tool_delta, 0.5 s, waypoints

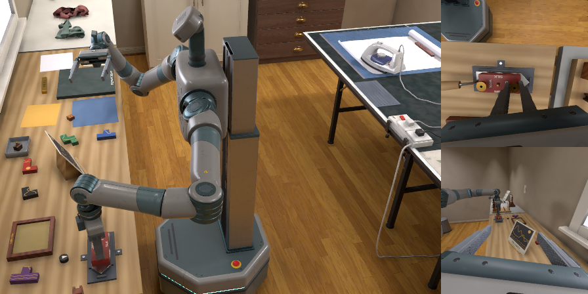R -548 934 1790, -5 23 -97, -99 11 8, 128. L -373 1149 1032, 0 100 0, 39 0 -92, 24. Base. Camera 2016, 0 58 81, 100 -1 0

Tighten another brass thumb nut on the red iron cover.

R500500500500500500500 L500501500500500536491 B500500500
